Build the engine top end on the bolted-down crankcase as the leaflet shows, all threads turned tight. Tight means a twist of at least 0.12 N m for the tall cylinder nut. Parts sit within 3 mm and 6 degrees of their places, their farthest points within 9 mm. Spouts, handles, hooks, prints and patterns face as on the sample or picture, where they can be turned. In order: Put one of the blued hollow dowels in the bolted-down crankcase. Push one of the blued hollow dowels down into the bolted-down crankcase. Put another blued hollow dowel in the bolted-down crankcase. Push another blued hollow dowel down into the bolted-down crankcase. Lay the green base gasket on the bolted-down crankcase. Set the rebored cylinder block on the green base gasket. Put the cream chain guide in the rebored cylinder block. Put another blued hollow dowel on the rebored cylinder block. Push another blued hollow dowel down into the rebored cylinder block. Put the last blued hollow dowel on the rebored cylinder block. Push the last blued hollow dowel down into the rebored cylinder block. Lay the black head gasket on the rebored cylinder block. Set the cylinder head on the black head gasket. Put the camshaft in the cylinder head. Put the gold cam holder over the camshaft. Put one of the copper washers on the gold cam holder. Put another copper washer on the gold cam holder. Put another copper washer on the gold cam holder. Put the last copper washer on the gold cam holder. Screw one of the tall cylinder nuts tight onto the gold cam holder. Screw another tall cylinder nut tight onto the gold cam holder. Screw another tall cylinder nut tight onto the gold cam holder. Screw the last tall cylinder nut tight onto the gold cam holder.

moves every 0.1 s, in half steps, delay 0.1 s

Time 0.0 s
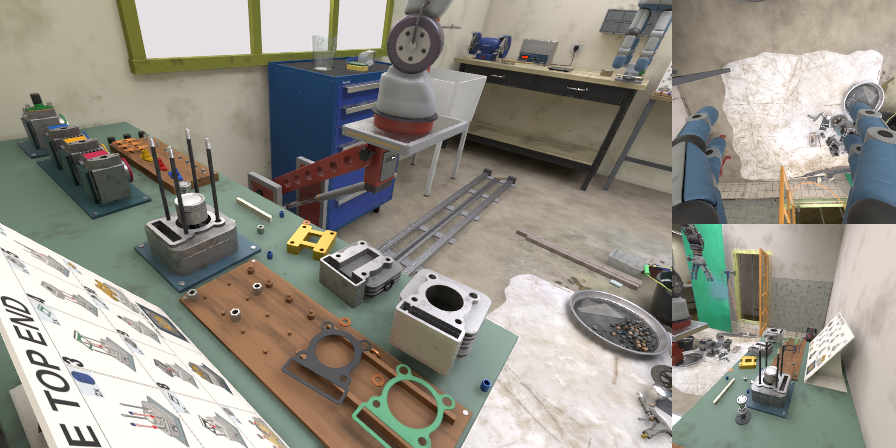C532 R658513450499600500566500575126t518426647i518574647m482574647r482426647e576412477

hold
R502504499
R503518497e503516495
R505536496e504532492
R505552496e504544489
R500556500e504544489
R498554501e501542492
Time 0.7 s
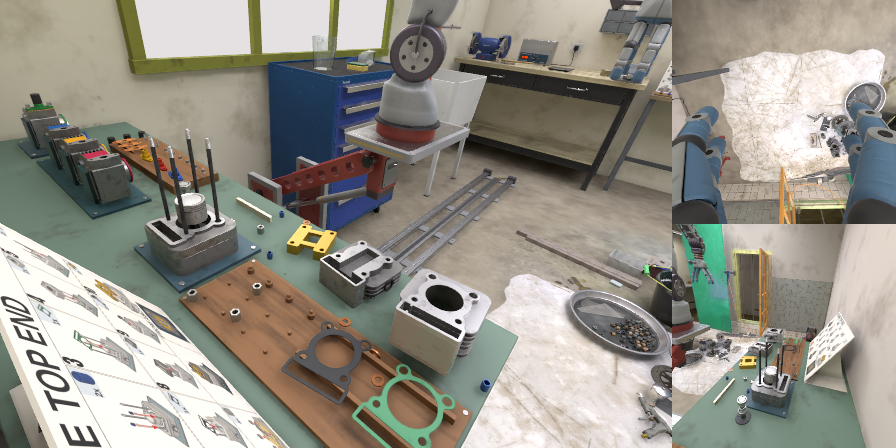C532 R659519449499600500566500575126t518426647i518574647m482574647r482426647e577417476

R498548501e499542493
R498544501e498542494
R498544501e498542494
R497540503e495540494
R497528503e490538498
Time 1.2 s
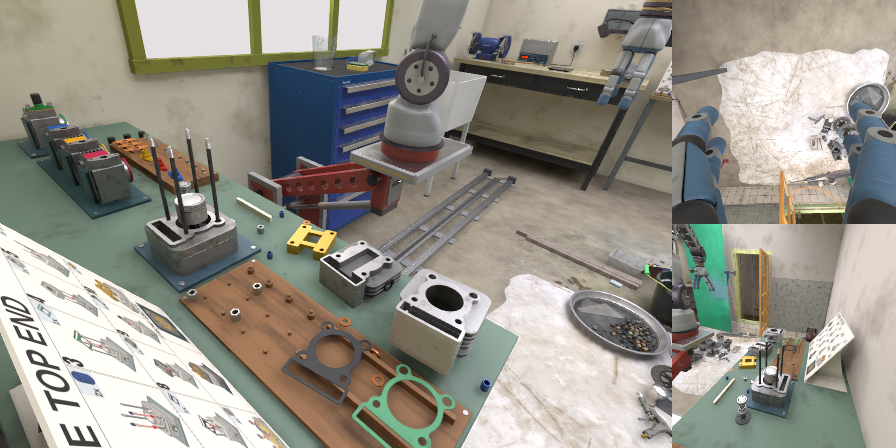C532 R658532450500600500566500575126t518426647i518574647m482574647r482426647e577427474

R497512503
hold
hold
hold
hold
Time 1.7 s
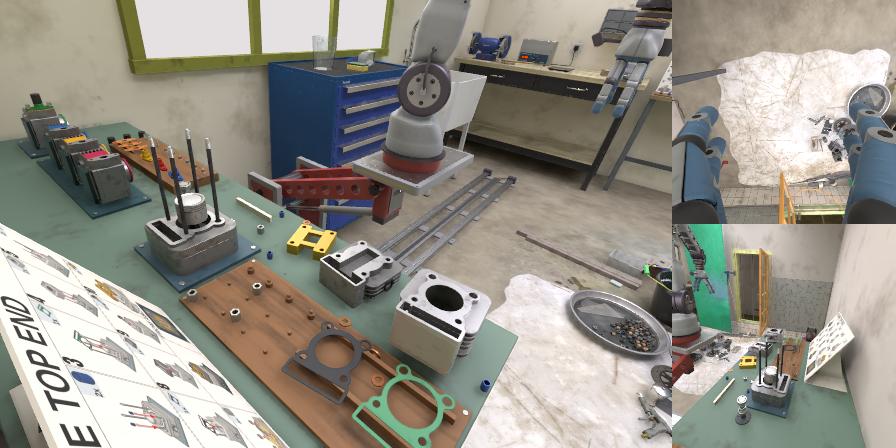C532 R658535450500600500566500575126t518426647i518574647m482574647r482426647e576432473

hold
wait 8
R486500496500502500500t500501500
R467502485500508500500t500504500i500496500m500496500r500504500
R436504472500516500500t500507500i500493500m500493500r500507500
R412506458500524500500t500510500i500490500m500490500r500510500
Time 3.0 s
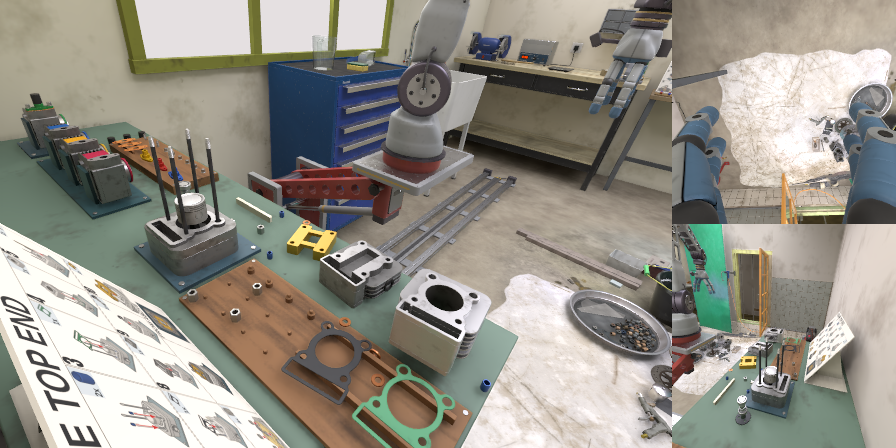C532 R655536449499600500567500574126t518428647i518573647m482573647r482427647e574432474

R389506448500532500500t500510500i500489500m500489500r500510500
R381508445500538500500t500509500i500489500m500489500r500511500
R375510444498544501500t500506500i500489500m500489500r500511500
R375512444498548501500t500505500i500491500m500491500r500510500
R374512443498552501500t500505500i500496500m500496500r500504500
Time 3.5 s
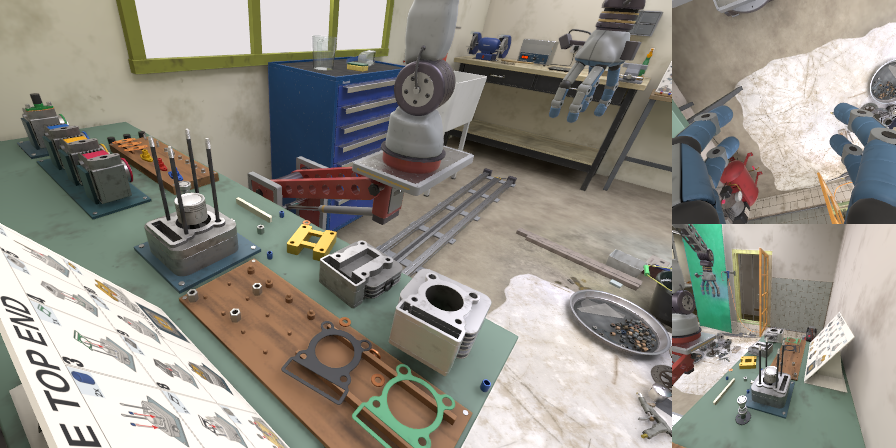C532 R629537437500600501585499552099t518442647i518557647m482557647r482443647e557431480

R377512443498554501500t500506500i500497500m500497500r500503500
R377512443500556503500t500505501i500487500m500487500r500513500
R375514441500558503500t500497500i500500499m500500499r500500499
R374514443500560503500t500499500i500501500m500501500r500499500
R374514443497560503500t500501499i500501500m500501500r500499500
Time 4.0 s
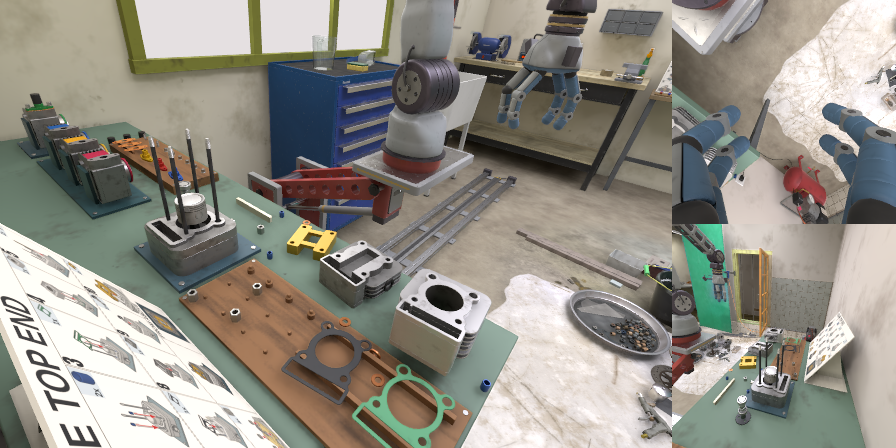C532 R598541423501600501600499508081t518448648i518545647m482545647r482455647e550432490

R374514443497560503500i500502500m500502500r500498500
R375514441500560503500
R375516441500558503500t500501500
R374516440500556503500
R374516443500554503500
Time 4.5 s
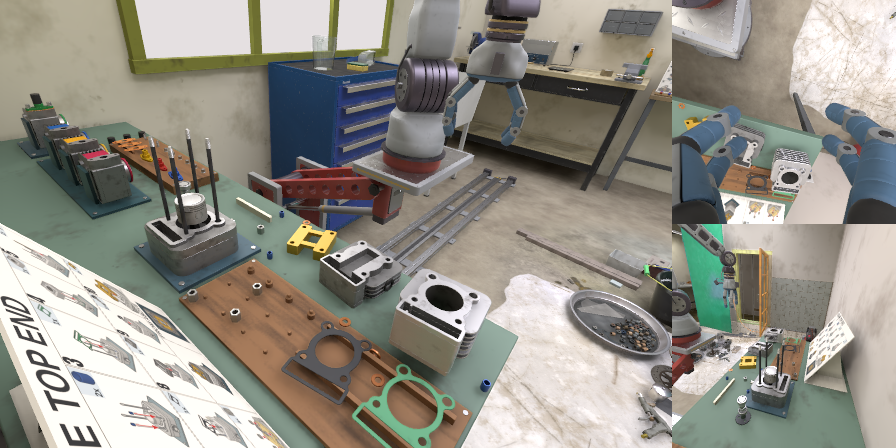C532 R567544409501600501591499458085t518449647i518550647m482550647r482450647e558431489

R374516440500550503500
R374516443498546504500
R375516441500544503500
R381512445500538503500
R390512447500530503500
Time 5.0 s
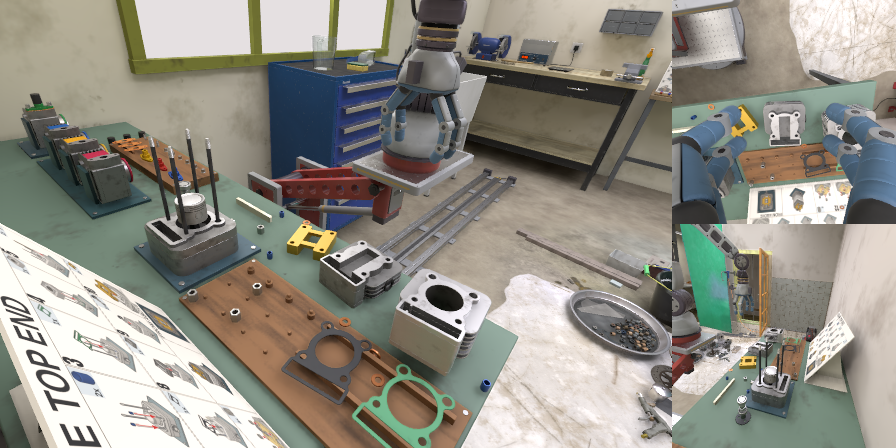C532 R539548397501600500568500427085t518450647i518550647m482550647r482450647e556431470

R419506460500520503500
R447504473498512501500
R476500486
R491502495
hold
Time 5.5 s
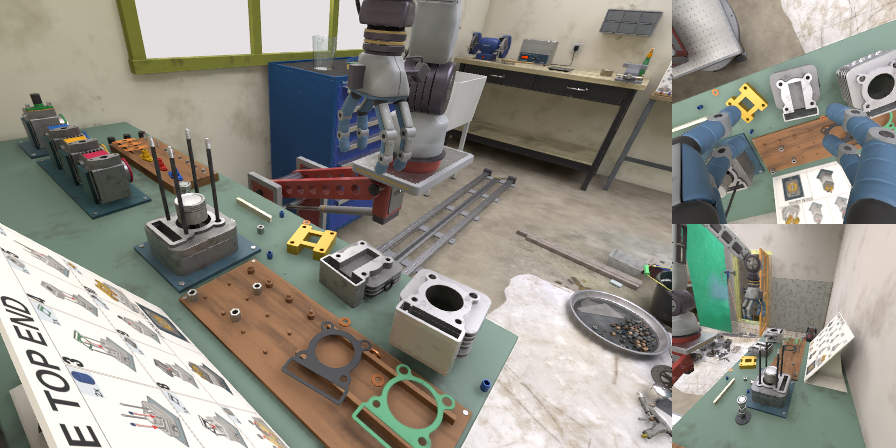C532 R518550387501600500552500414085t518450647i518550647m482550647r482450647e550433458

hold
hold
R493508508t500504500i500497500m500497500r500503500
R484522518502500499500t500508498i500493499m500493499r500507499
R469544535503502497500t500511494i500490495m500490495r500510495
R456562551503502495500t500509492i500489490m500489490r500511490
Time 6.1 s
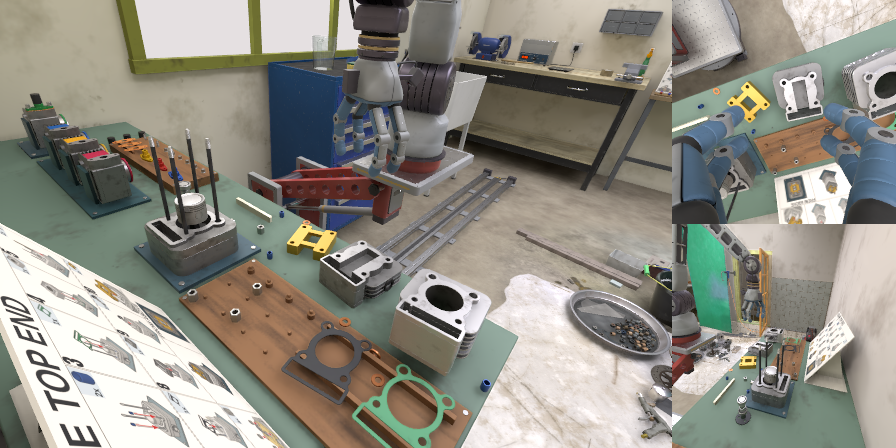C532 R516553389501600500552500415075t518455646i518546646m482546646r482454646e549433458

R444574564504502492500t500507491i500489487m500489487r500511487
R436580570505502491500t500507489i500490488m500490488r500510488
R434582574507502489500t500509492i500490493m500490493r500510493
R432582575510502490500t500507495i500490497m500490497r500510497
R431580577510502490500t500505498i500490499m500490499r500510499
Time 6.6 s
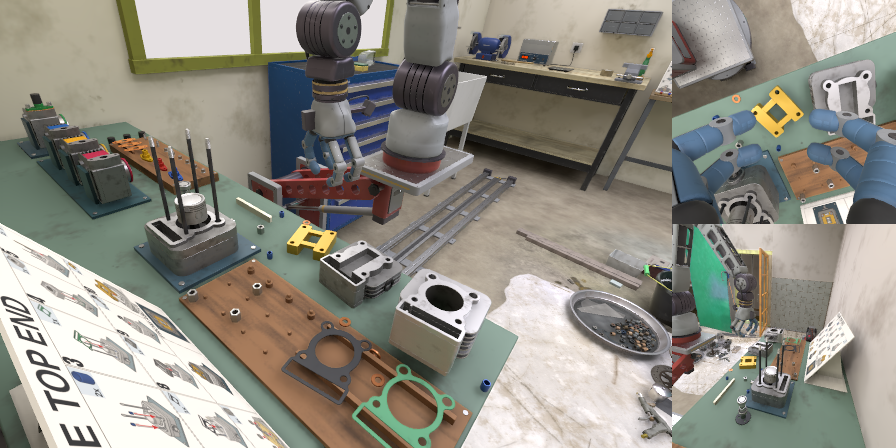C532 R503569404508600504551499414047t518468632i518530631m482530631r482470631e537436451

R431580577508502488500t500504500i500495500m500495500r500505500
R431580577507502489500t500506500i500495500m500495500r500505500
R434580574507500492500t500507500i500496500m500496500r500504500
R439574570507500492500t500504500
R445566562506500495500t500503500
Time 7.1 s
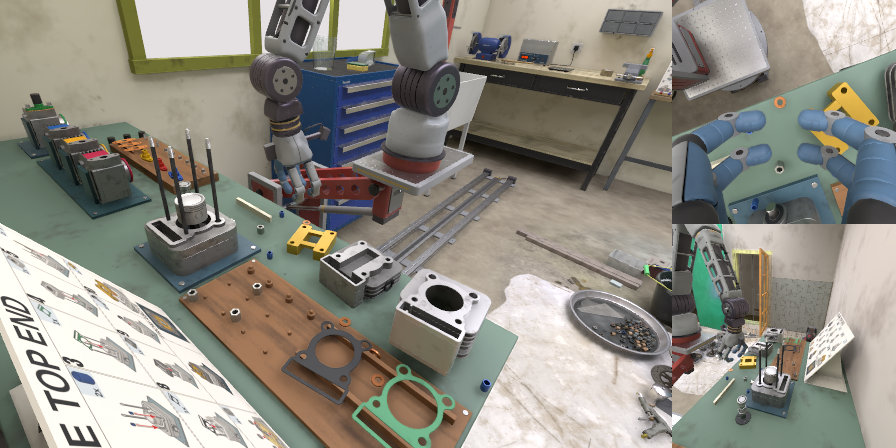C532 R485591425519598510549499413026t518478631i518520631m482520631r482480631e514446445

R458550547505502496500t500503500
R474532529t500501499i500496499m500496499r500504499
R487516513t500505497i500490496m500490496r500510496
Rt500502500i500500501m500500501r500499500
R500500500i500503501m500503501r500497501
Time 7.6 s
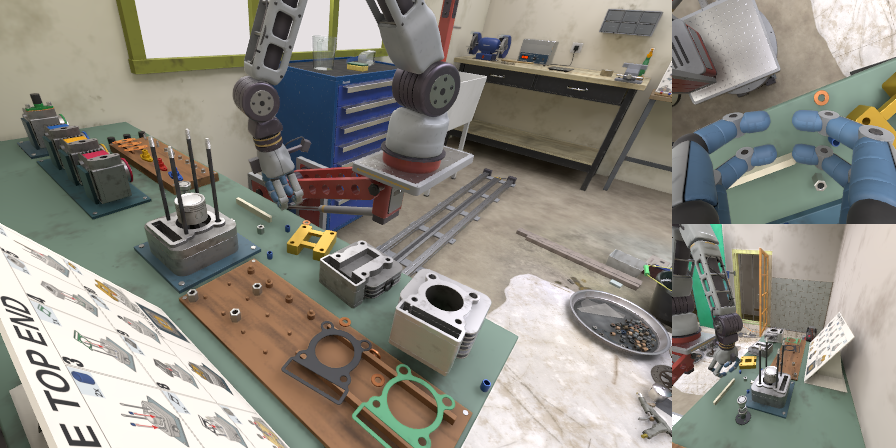C532 R478601434522597512549500413015t518482629i518513629m482513629r482487629e500455446

hold
hold
R500500487501508504500m500501500
R501502473502520509500
R500504456503542516500
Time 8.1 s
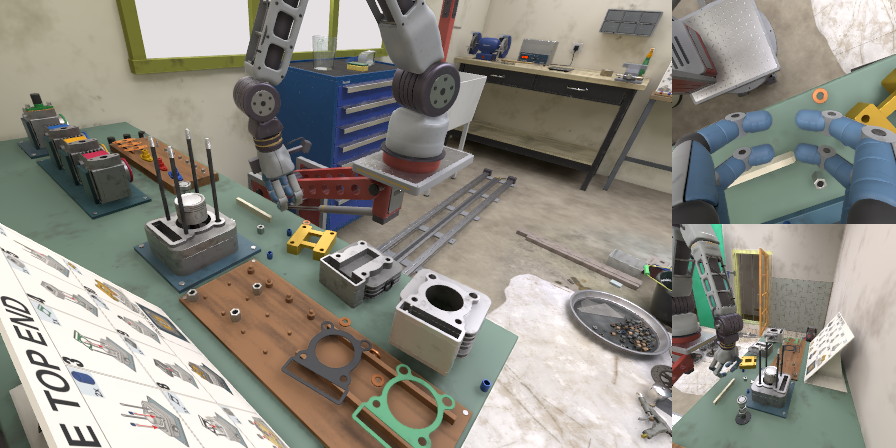C532 R478601432521597512545501411020t518482631i518518631m482518631r482482631e500454445

R499504444500562523500
R501504438497574525500
R501502438496572524500
R500502449495556517500
R500502462496536511500
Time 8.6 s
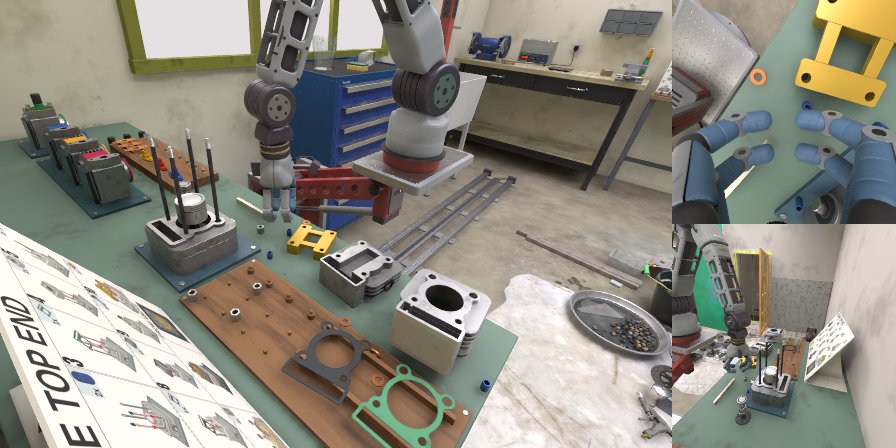C532 R477602418507600505493505400020t518482631i518518631m482518631r482482631e505454440

R499502480497518505500
R501500492
hold
hold
hold
R500510500
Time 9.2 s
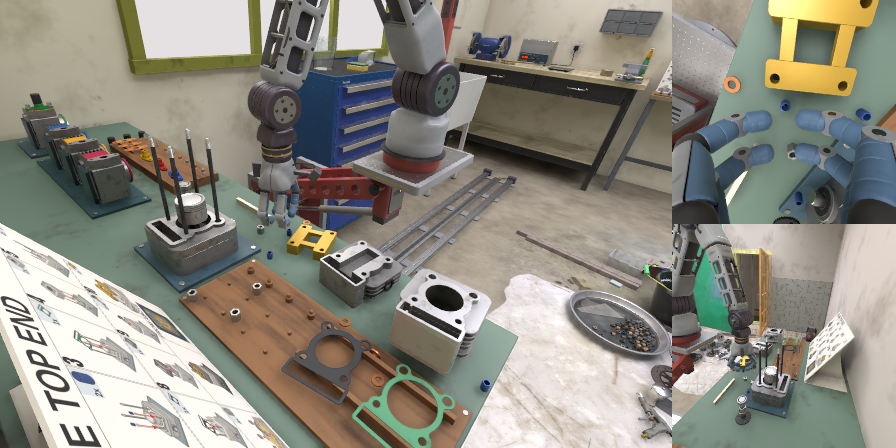C532 R477602414504600503482503402020t518482631i518518631m482518631r482482631e507453438

R502522499
R502534499
R500536497
R499532498
R500524500501500502500t500502500i500498500m500498500r500502500
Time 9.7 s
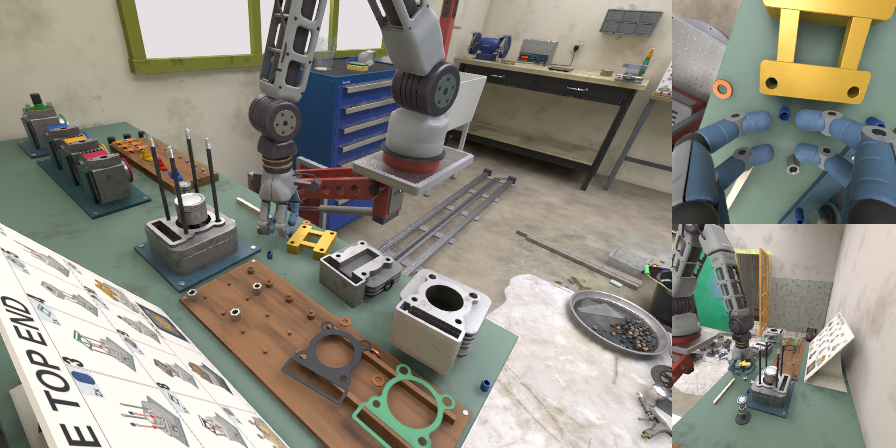C532 R477609414504600503482503402020t518482631i518518631m482518631r482482631e503457435

R500514500498500504500t500505500i500495500m500495500r500505500
R500506500495500507500t500505500
Rt500504500i500495500m500495500r500505500
Rt500503500i500495500m500495500r500505500
R500498500t500503500i500495500m500495500r500505500
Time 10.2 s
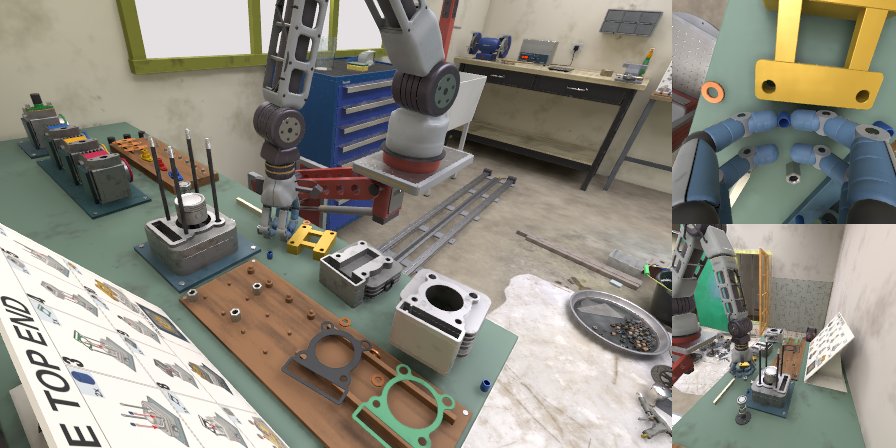C532 R477611414501600501482501402010t518487631i518513631m482513631r482487631e502459433

Rt500498500i500500499m500495500r500505500
Rm500495500r500505500
Rt500498499i500501499m500495500r500505500
Rt500504498i500495498m500497498r500502498
Rt500507496i500491496m500494495r500506495
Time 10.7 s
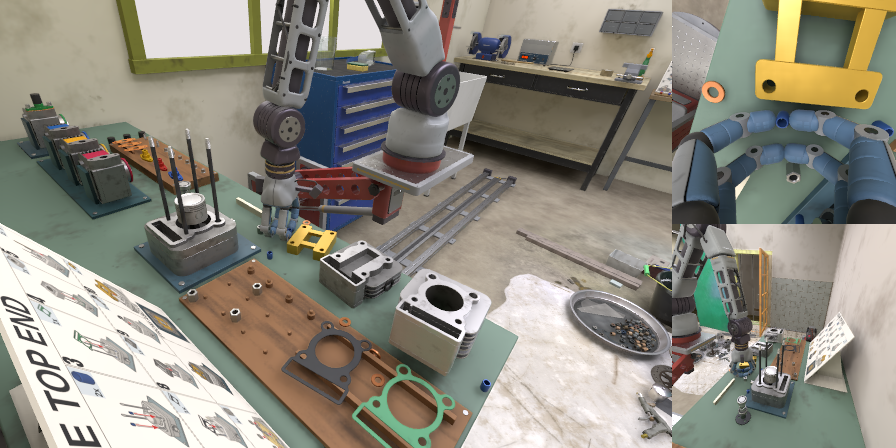C532 R477611414501600501482501402011t518486631i518513630m482507631r482493631e502459434

Rt500509496i500488494m500491493r500509493
R500494500
R500480500i500489495
R497456500498494501500
R492430499497484503500
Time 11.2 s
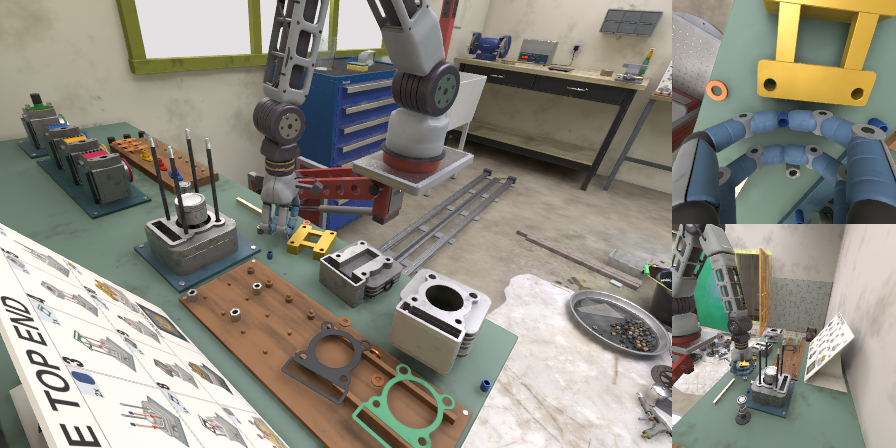C532 R477608414501600501482501402006t518489630i518511630m482506629r482494629e503458434

R479402496497468505500
R462382495498452504500
R448370493501438504500
R441368494501430502500
R437370492503426500500
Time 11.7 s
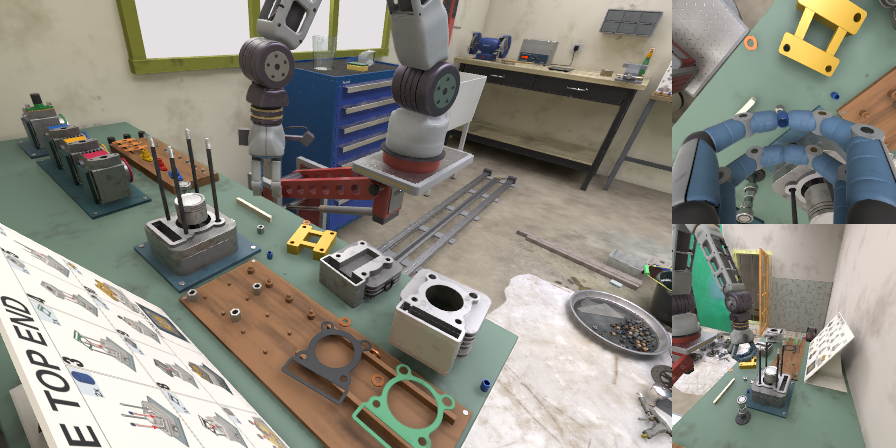C532 R469581413497600498519499402006t518489630i518510630m482506629r482494629e516445447

R431374491503422497500
R427380487504424499500
R422388483502428499500
R416412473502436499500
R405448459503444497500
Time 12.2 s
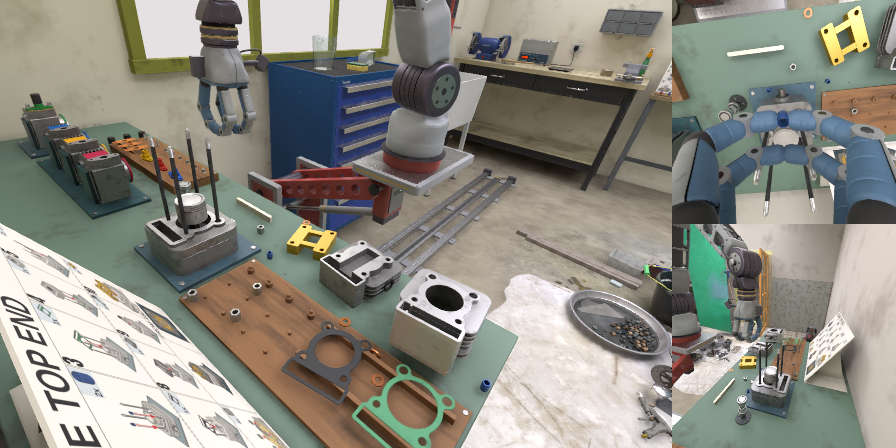C532 R451551410500600499574499433006t518489630i518510630m482506629r482494629e521440454

R414480454503458497500
R434496463502474499500
R463500476498486501500
R483504488
hold
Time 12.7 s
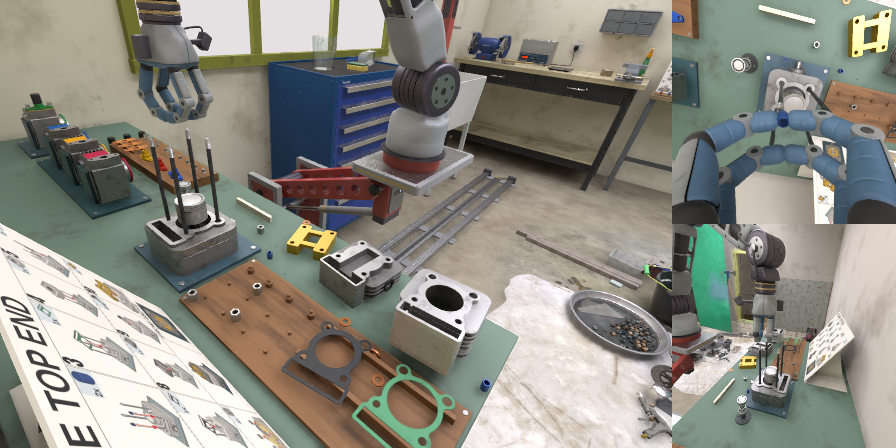C532 R435547402501600500589499455006t518489630i518510630m482506629r482494629e509448448

hold
hold
R500508500497500500500
R498516501496500501500
R498522501494502502500
R498520501496502501500
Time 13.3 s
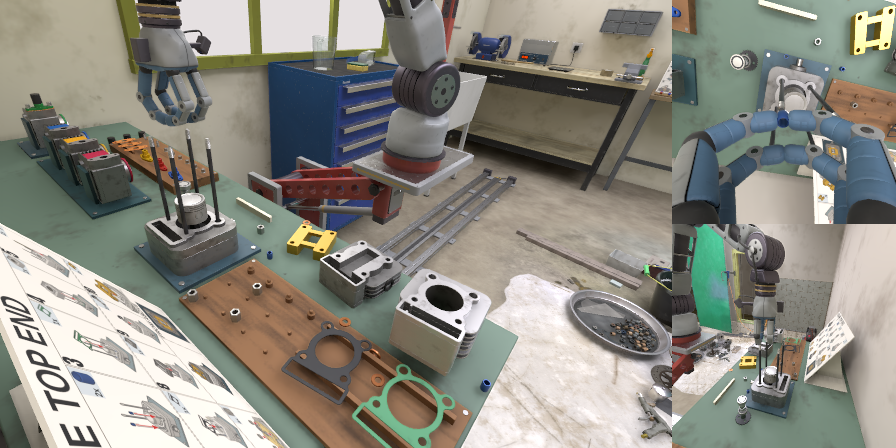C532 R435548401501600498589499455006t518489630i518510630m482506629r482494629e508448448

R500516500
R500514500
R500510500
R500508500
hold
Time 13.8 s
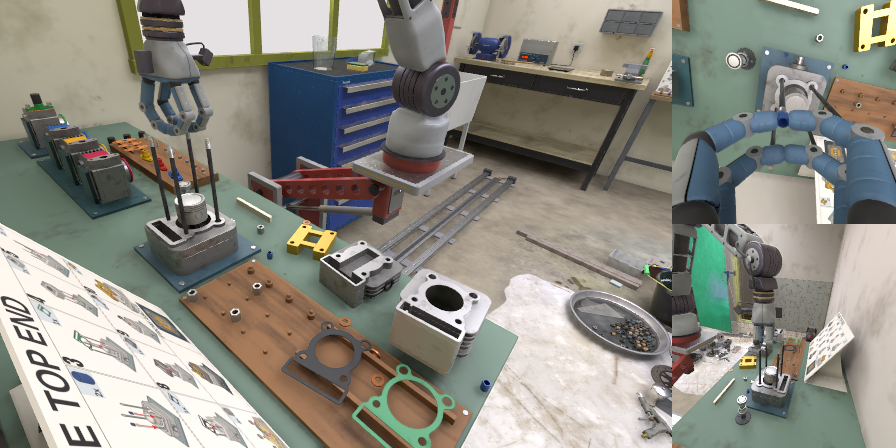C532 R434552401500600496589498455006t518489630i518510630m482506629r482494629e508449448

hold
hold
R500510500
R500520500
R500530500
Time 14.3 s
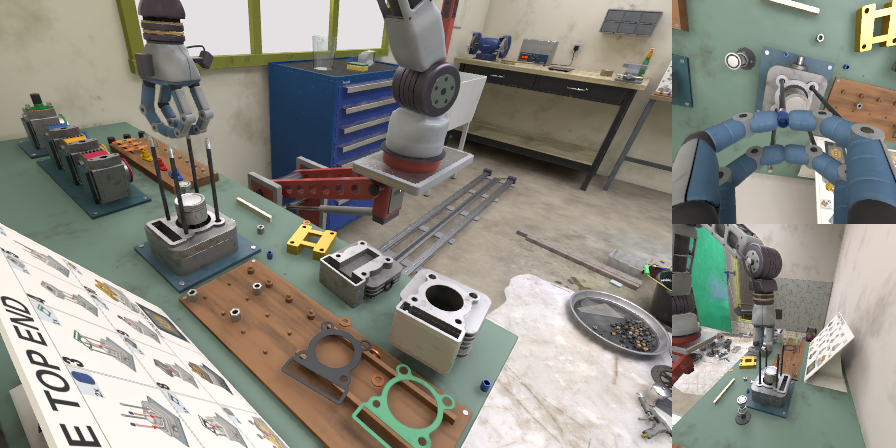C532 R434554401500600496589498455006t518489630i518510630m482506629r482494629e507449448

R500532500
R500532500
R500526500
R500516500
hold
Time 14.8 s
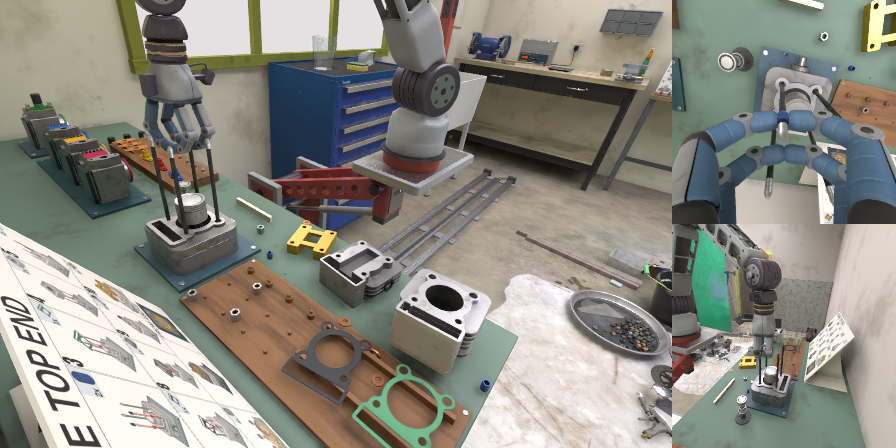C532 R434561401500600496589498455006t518489630i518510630m482506629r482494629e505451446

hold
hold
R500500500495500504500t500503499i500494497m500496498r500504498
R500498500493500503500t500499500i500499500m500499500r500501500
Ri500501500m500501500r500499500
hold
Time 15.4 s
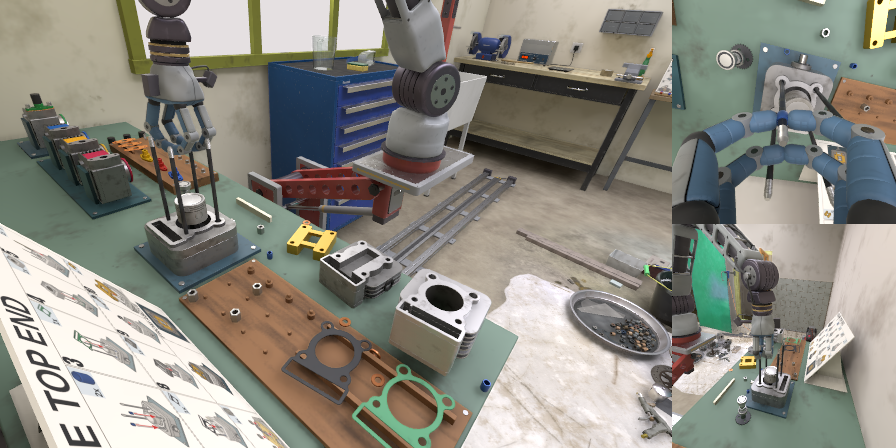C532 R434561401499600493589498455007t518487631i518511631m482506630r482493630e506450447

R500500500498500501500t500500499i500501499m500501499r500499499
Rt500499500i500501500m500501500r500499500
R500500500t500495500i500505500m500505500r500495500
Rt500493500i500506500m500509501r500491501
Rt500495500i500505500m500509501
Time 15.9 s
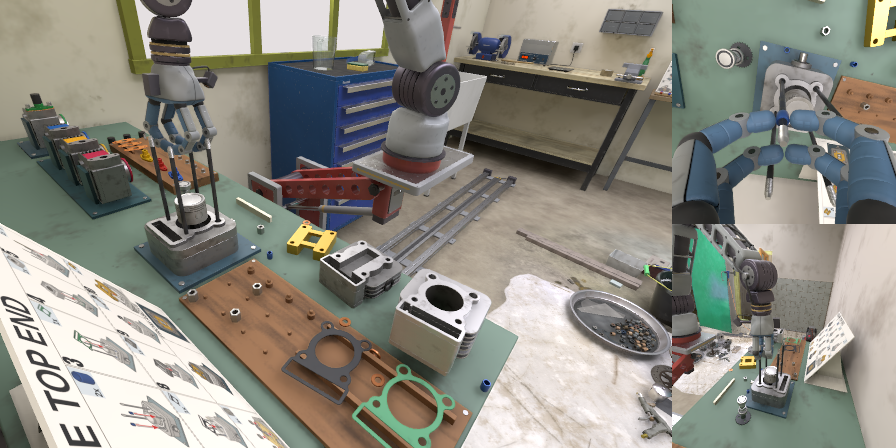C532 R434561401498600492589498455014t518484631i518514631m482509630r482490629e506450447

Rt500499500i500502500r500494501
Rt500502500
R501496502
R501488504497500503500
R507484515489500506500
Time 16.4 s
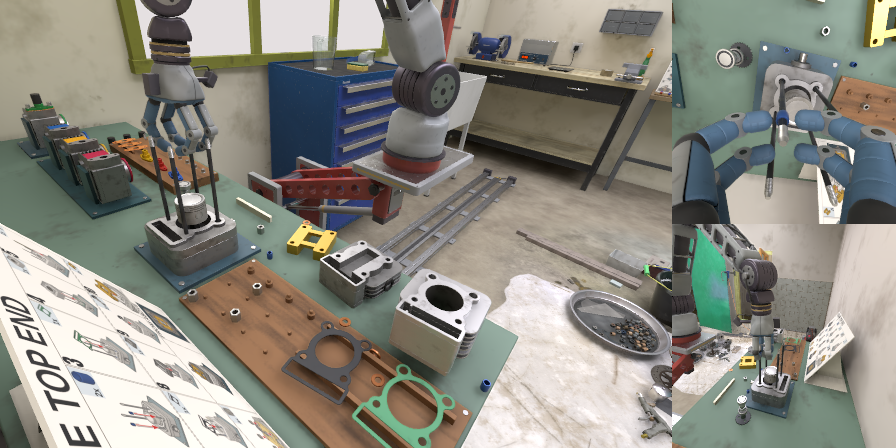C532 R434561401498600492589498455019t518482631i518518631m482517631r482483630e506450448

R515486529479500512500
R519490536476500515500
R516492536476500515500
R510498525483500511500t500504500i500497500m500497500r500503500
R506502513t500506500i500495500m500495500r500505500
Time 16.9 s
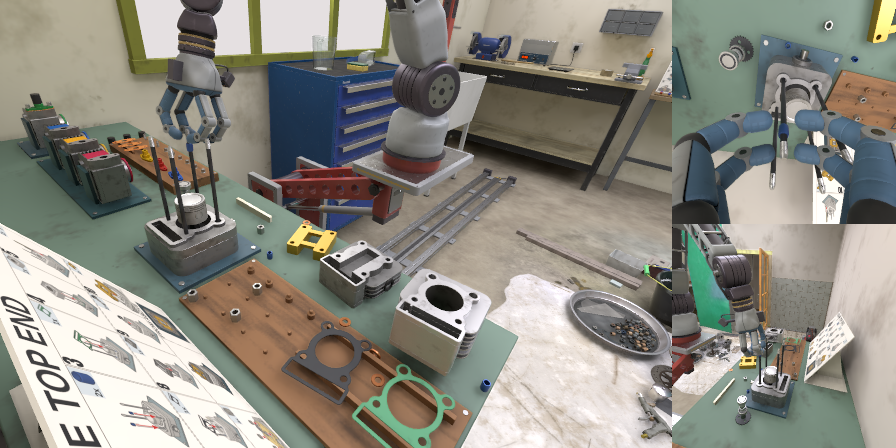C532 R437557408488596475589499455019t518483631i518518631m482517631r482483630e514443456

R501506502i500495500
Rt500504500i500495500m500495500r500505500
Rt500503500i500495500m500495500r500505500
Rt500503500i500495500m500495500r500505500
Rt500503500i500495500m500498500r500505500
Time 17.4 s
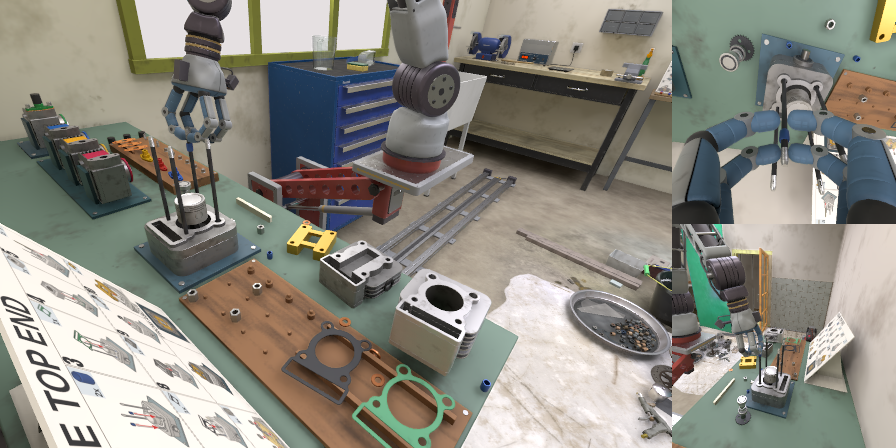C532 R438558409487596474589500455005t518490631i518510631m482511631r482489631e515442458

Rt500504500i500495500m500500499r500500499
Rt500504500i500496500r500499499
Rt500500499i500499499m500497498r500503498
Rt500500498i500497498m500495498r500506498
hold
Rt500503498i500495497m500493497r500508497
Ri500495497m500492497r500508496
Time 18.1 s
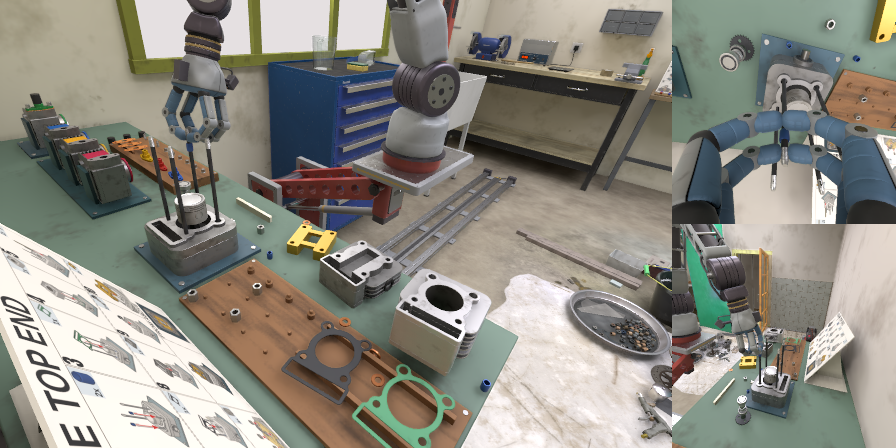C532 R438558409487596474589500455000t518493630i518505630m482510631r482491631e515442458

Rt500501500i500498499m500495499r500505498
Rm500496498
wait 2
R500506500
R500510500
R500516500
R501522502
R503534500
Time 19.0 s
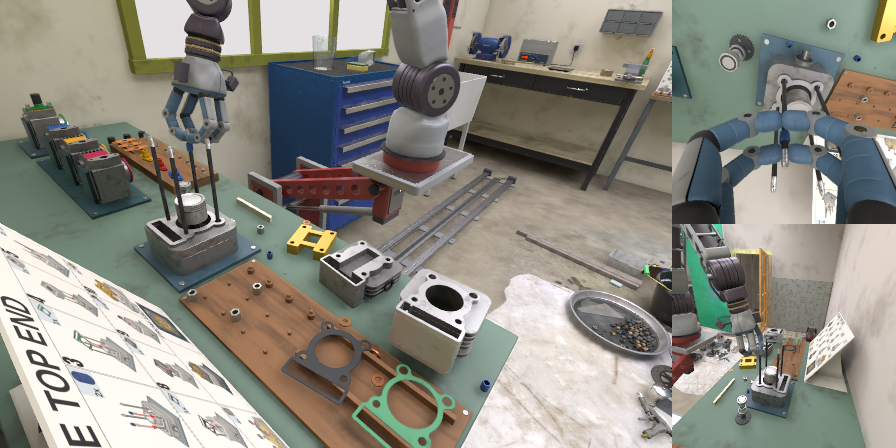C532 R438559409486595473589500455000t518492630i518505630m482510630r482491630e515442458

R503546500
R502552499
R503556500
R503556500
R503556500
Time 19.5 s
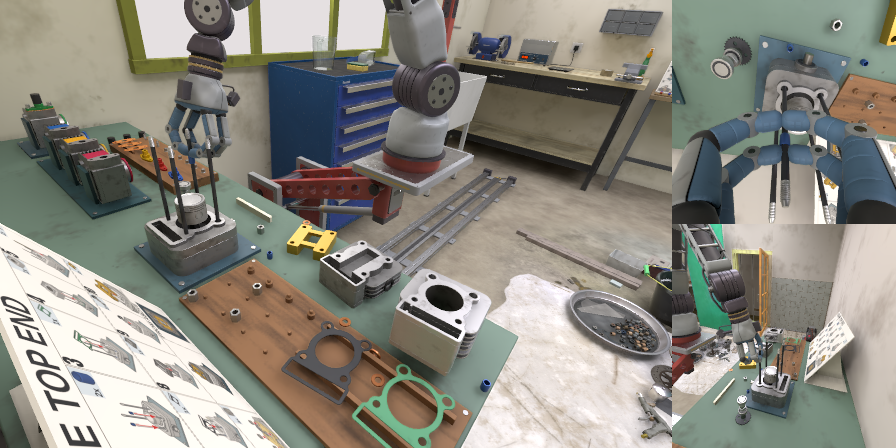C532 R438567409486595473589500455000t518492630i518505630m482510629r482491629e511445456

R503556500
R503558500
R503562500
R503562500
R503564500
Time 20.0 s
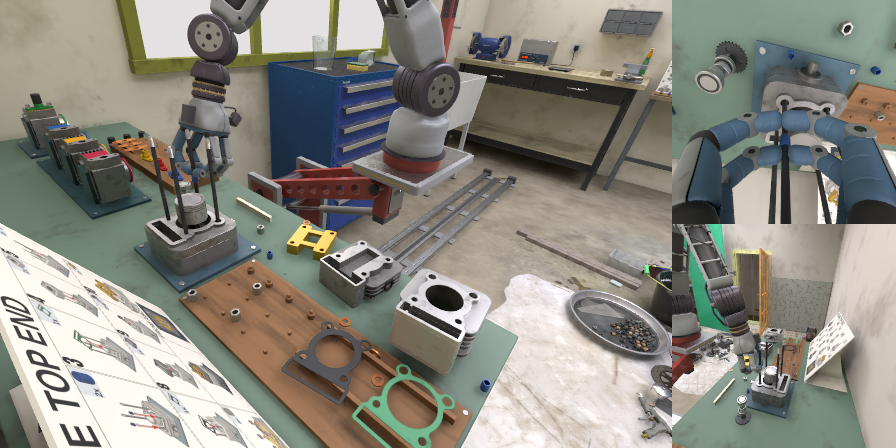C532 R438577409486595473589500455000t518492630i518505630m482510628r482491628e505448453

R503562500
R503554500
R503546500
R503542500
R501540502
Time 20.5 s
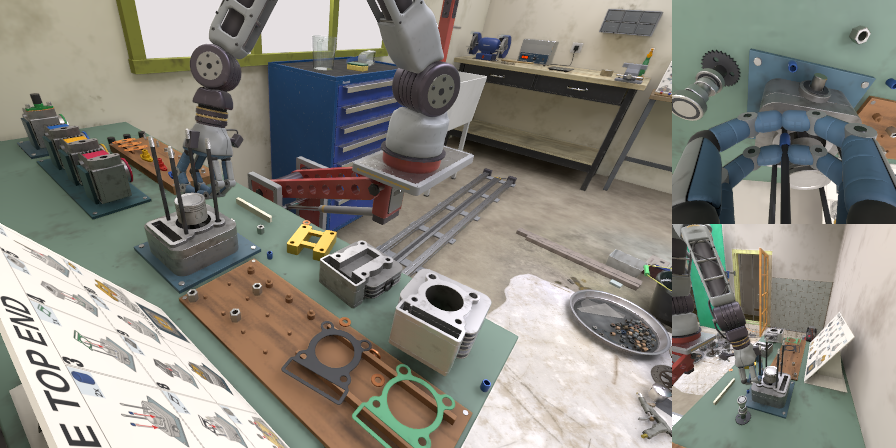C532 R438589409486595473589500455000t518492630i518505630m482510629r482491629e499454450

R503546500
R503546500
R503544500
R503542500
R504542502
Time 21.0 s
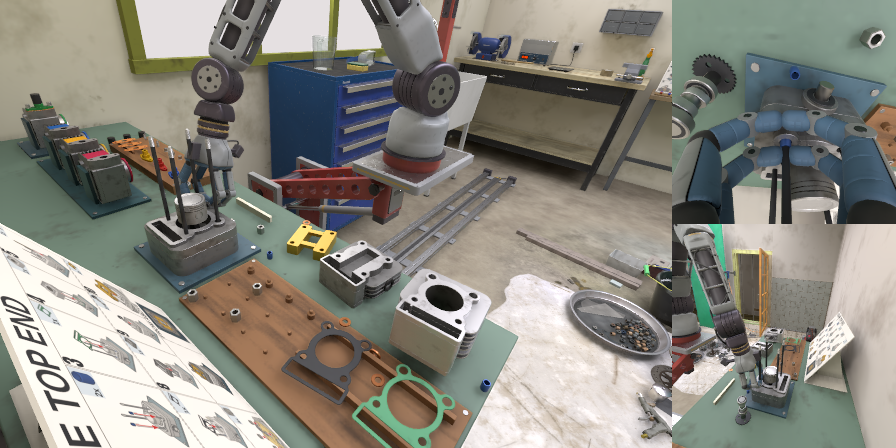C532 R437594409485595473589501455000t518492630i518505630m482511626r482492627e496456449

Rt500504498i500493496m500489501r500508501
Rt500507496i500488493m500484498r500512498
Rt500508495i500487492m500483497r500514497
hold
R506526501t500506496i500490493m500485498r500512498
R506504501t500500499i500498497m500492502r500504502
R506494501t500493501i500508500m500501504r500495504
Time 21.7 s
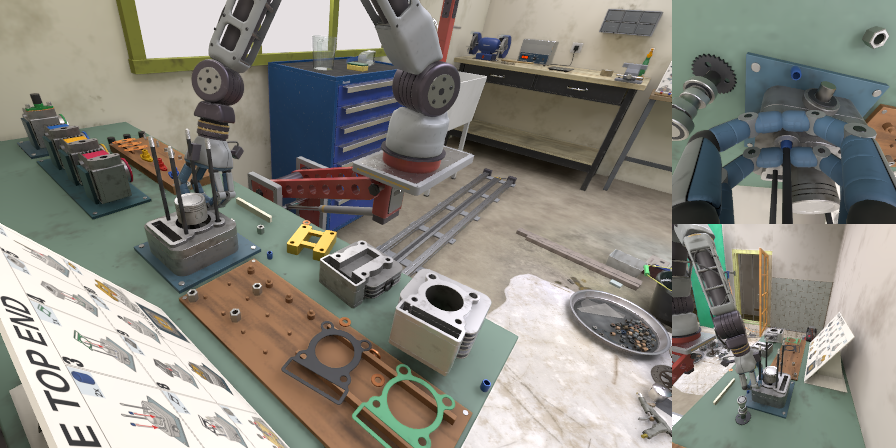C532 R437594409485595473589501455000t518493629i518505629m482512625r482492626e496457449

R504496502t500490502i500512501m500506503r500492503
R501500502t500492502i500511502m500508502r500491502
Rm500506502
Rm500502501r500498501
hold
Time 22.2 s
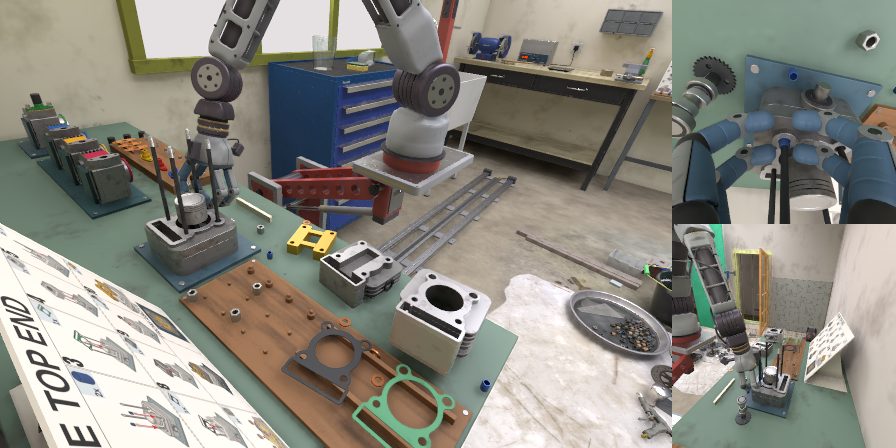C532 R438593409487596474589500455016t518484631i518516630m482517630r482483630e496456449

Rr500501500
R501500502
R506492511
R512482524
R520480538504494499500
R525488547510486497500t500499500i500501500m500501500r500499500
R528520544522470492500
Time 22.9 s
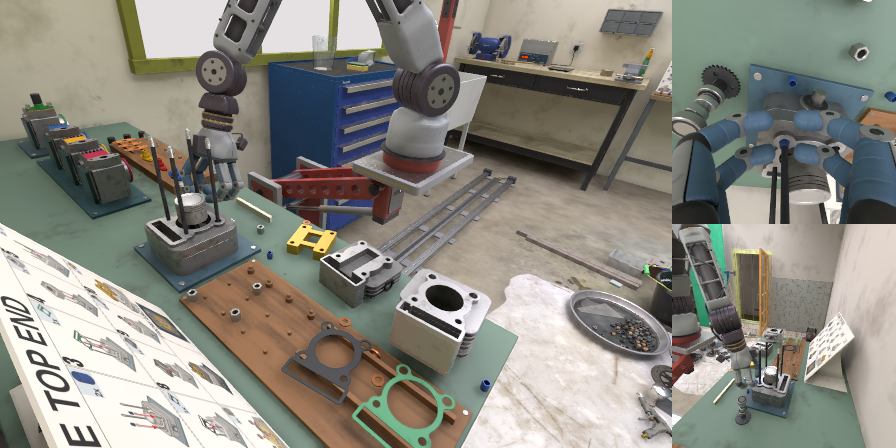C532 R440591412487596474589500455017t518483631i518516630m482517631r482483631e499453452

R523550535530462489500
R517562517528466490500
R509546508518478493500
R504526502507488497500
hold
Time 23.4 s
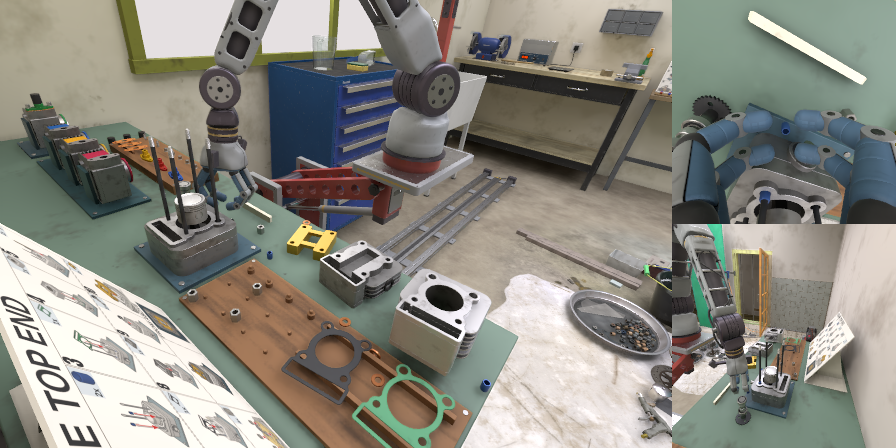C532 R446599421498600491598500479019t518483631i518517630m482518631r482482631e494458448

hold
hold
R500510497
R500522497
R499532496
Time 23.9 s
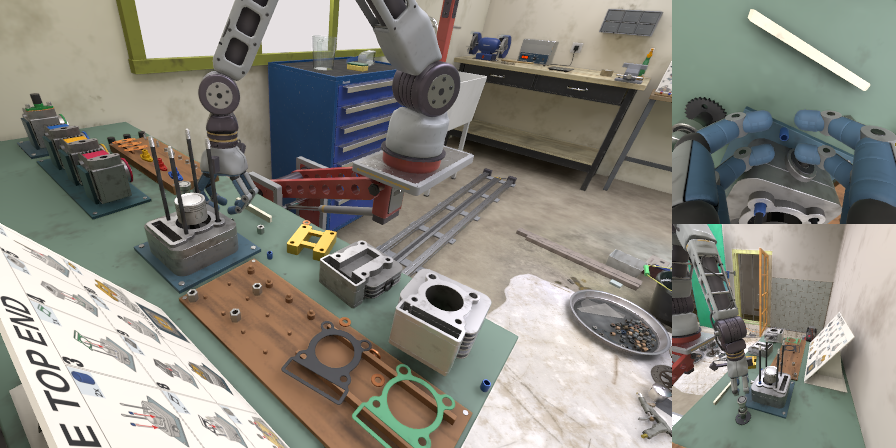C532 R446602421499600492598499481019t518483631i518517630m482518631r482482631e493459448

R499534496
R499532496
R500526497t500502500i500498500m500498500r500502500
R499516498496500501500t500506500i500495500m500495500r500505500
R499506498494500502500m500495500r500505500
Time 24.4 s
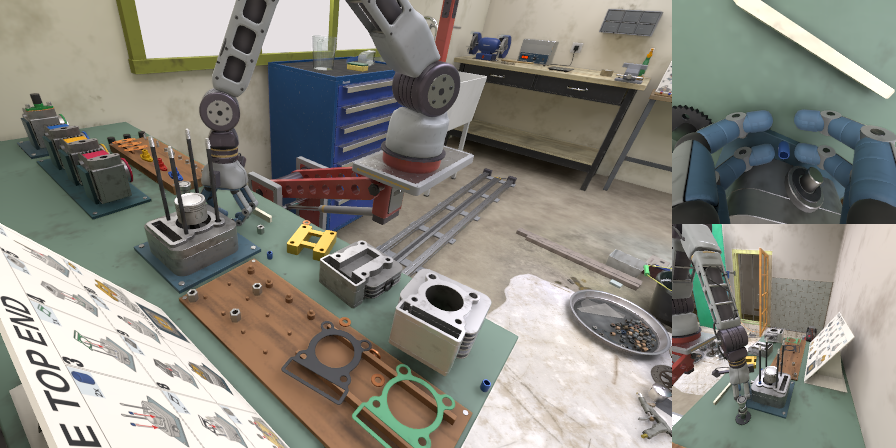C532 R446609420499600492598499481018t518483631i518517630m482518631r482483631e489464445

R498500501494500502500i500495500m500495500r500505500
Rt500503500i500495500m500495500r500505500
Rt500503500i500495500m500495500r500505500
Rt500503499i500495500m500500499r500500499
Rt500504500i500495500m500500499r500500499
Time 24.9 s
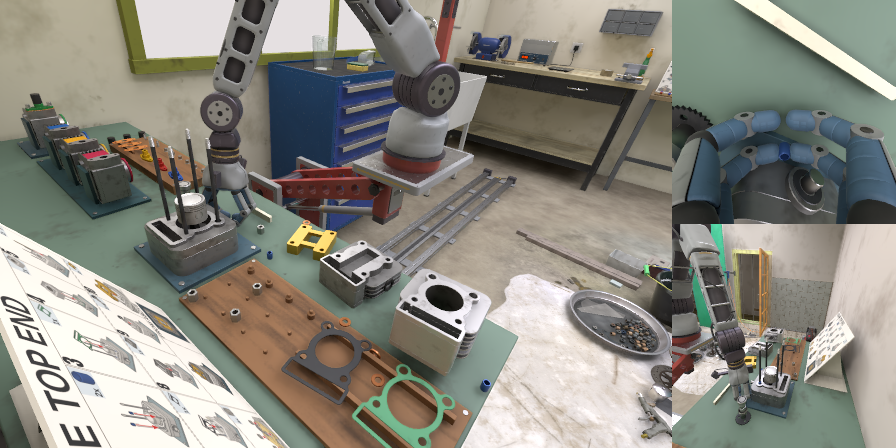C532 R446610420498599488598500482003t518490631i518509631m482512632r482488632e488464446

Rt500504500i500496500
Rt500504500i500497500
Rt500500499i500498499m500497499r500503499
Rt500500498i500497497m500496498r500504498
R500494500t500501498i500495497m500495498r500505498
R500482500i500496498
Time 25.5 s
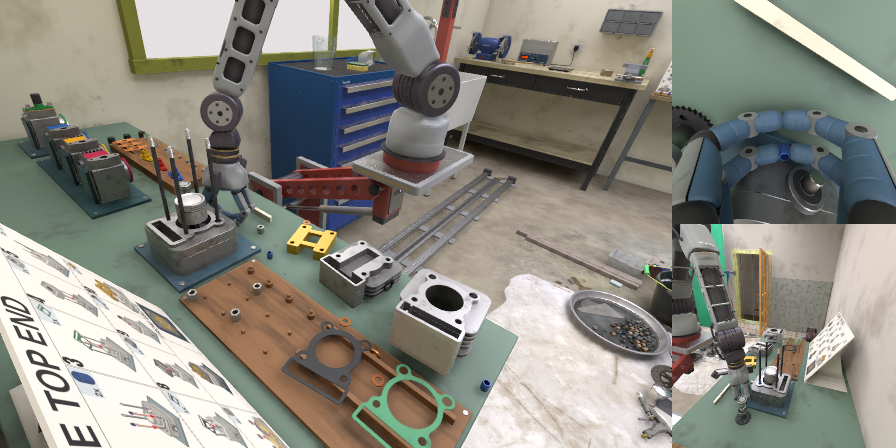C532 R446610420498599488598500482000t518493631i518506631m482512631r482488631e488464446

R503460497500508500500
R506440498502518499500
R515414496502538496500
R522392492503558495500
R528376487505576496500
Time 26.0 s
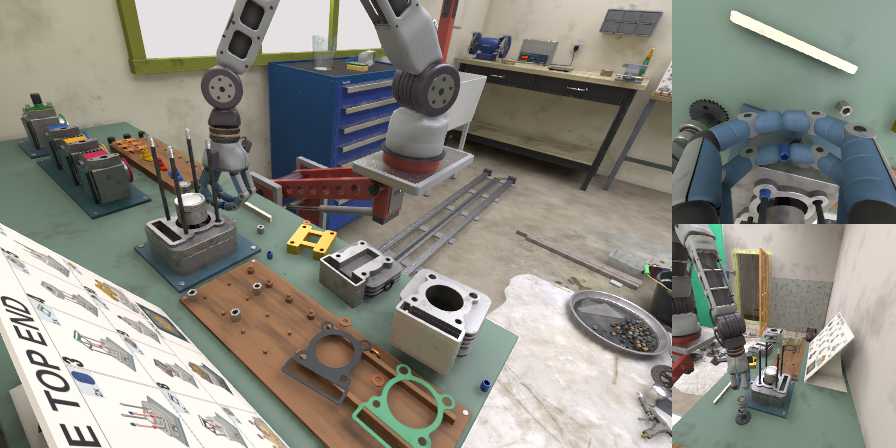C532 R447595419498599490593498464000t518493630i518505630m482512631r482489631e495457448

R530374486505588496500
R529376482503594497500
R527378476503598497500
R524382463502596499500
R517388448502592499500
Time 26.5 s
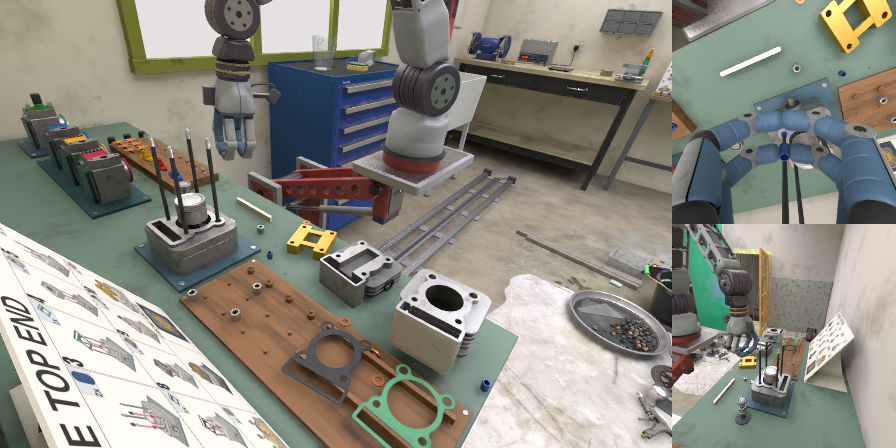C532 R454564415494600497542500409000t518493630i518505630m482512631r482489631e518442454

R506410431501580502500
R492440417501566502500
R485470422500548500500t500501499
R484490439500532500500
R491498464498516501500i500498498
